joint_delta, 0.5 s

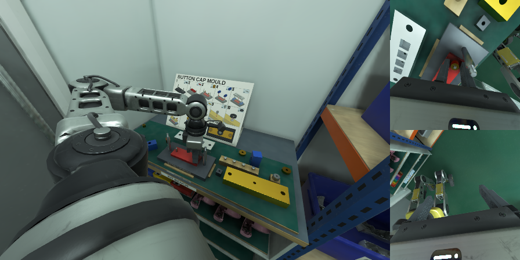R joints 151 89 -106 143 -52 114 -118, 200 -299 1053, 0 0 -100, 0 -100 0, 110. L joints 78 98 -85 133 86 -84 -4, 275 369 878, 0 0 -100, -64 -77 0, 26. Torso joints 360. Base. Head 58 35. Camera 86 75 1250, 43 69 -58, 85 -53 0

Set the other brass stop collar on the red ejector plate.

R500500500501499499500500 L633566556451609345423500 E499500
